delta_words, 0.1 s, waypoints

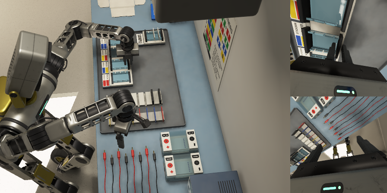R -68 1227 674, 0 100 0, -29 0 -96, 110. L -87 1511 1243, 0 100 0, 100 0 10, 20. Base. Camera 1559, 0 83 56, 100 0 0

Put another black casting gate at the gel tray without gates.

L up 7 tipaway 0 B500500500
